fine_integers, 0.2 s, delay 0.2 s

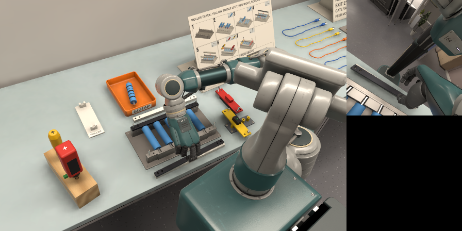R 321 -108 74, 0 1 -100, -99 12 0, 30, tips 15 24 125, 24 69 125, 6 69 125, -10 41 66, -21 39 59. Base. Camera -61 294 865, 50 -43 -75, -61 -79 6
32084,-10787,7397,-20743,23500,55,2974,1458,2435,12465,2378,6910,12526,615,6907,12507,-1006,4053,6584,-2119,3870,5938,0,0,0

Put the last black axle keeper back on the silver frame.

31993,-10808,5535,-21030,23365,31,2970,1470,2412,12468,2376,6907,12524,614,6912,12504,-1014,4010,6531,-2085,3872,5954,-3,-1,-5
